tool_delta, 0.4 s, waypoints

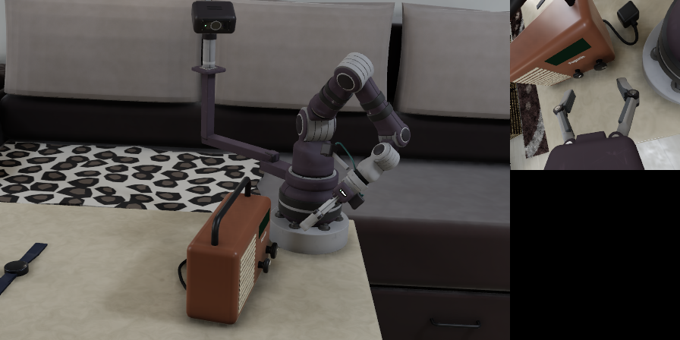R 125 561 1244, -70 71 -6, 23 30 93, 68. Camera 667, 1 35 94, 100 -4 0

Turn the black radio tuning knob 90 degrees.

R501499493500500500512
